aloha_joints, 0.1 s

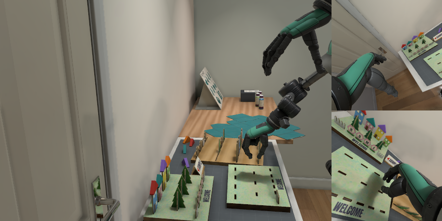R joints 48 19 -80 107 9 -95 81, 406 31 123, 5 -7 -100, 100 -6 5, 16, tips 15 31 125, 24 62 125, 7 62 125, -10 40 66, -22 39 59. L joints -4 79 51 116 86 -102 18, 348 430 506, 0 0 -100, -100 -1 0, 96, tips 15 12 123, 21 -106 124, 4 -106 125, -13 -107 122, -28 -104 102. Torso joints 387. Base. Camera 485 1252 621, 20 -95 -25, -98 -20 -4
[-0.063, 1.386, 0.897, 2.016, 1.508, -1.776, 0.309, 1.00, 0.015, 0.012, 0.123, 0.021, -0.106, 0.124, 0.004, -0.106, 0.125, -0.013, -0.107, 0.122, -0.028, -0.104, 0.102, 0.836, 0.325, -1.403, 1.867, 0.161, -1.657, 1.412, 0.17, 0.015, 0.031, 0.125, 0.024, 0.062, 0.125, 0.007, 0.062, 0.125, -0.010, 0.040, 0.066, -0.022, 0.039, 0.059, 0.387, 0.000, 0.000, 0.000]

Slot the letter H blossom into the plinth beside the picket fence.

[-0.064, 1.383, 0.897, 2.018, 1.506, -1.776, 0.308, 1.00, 0.015, 0.012, 0.123, 0.021, -0.106, 0.124, 0.004, -0.106, 0.125, -0.013, -0.107, 0.122, -0.028, -0.104, 0.102, 0.863, 0.460, -1.363, 1.928, 0.221, -1.629, 1.355, 0.16, 0.015, 0.032, 0.125, 0.024, 0.062, 0.126, 0.007, 0.063, 0.125, -0.010, 0.040, 0.065, -0.021, 0.039, 0.059, 0.387, 0.000, 0.000, 0.000]
